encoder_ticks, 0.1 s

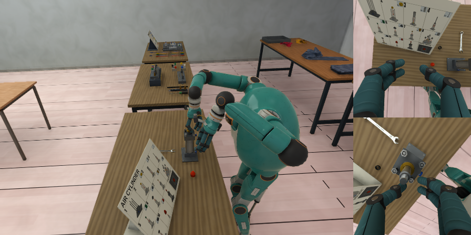R joints 112 20 -72 84 -78 93 42, 380 109 211, 1 -1 -100, -69 -72 0, 21, tips 0 -20 145, 12 19 147, -12 18 147. L joints 130 120 -89 127 -78 93 -47, 332 422 336, 42 8 -91, 16 -99 -2, 30, tips 0 24 146, 12 -23 147, -12 -23 147. Torso joints 482. Base. Camera 286 1203 940, 15 -85 -51, -99 -15 -3
3318,2276,1231,3009,1163,3107,2526,21,0,-20,145,12,19,147,-12,18,147,3532,3417,1039,3495,1165,3111,1509,30,0,24,146,12,-23,147,-12,-23,147,482,0,0,2048

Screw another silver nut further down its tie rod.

3317,2265,1223,2999,1161,3099,2584,21,0,-19,146,12,19,147,-12,18,146,3532,3417,1039,3495,1166,3110,1509,30,0,25,146,12,-23,147,-12,-23,147,482,0,0,2048
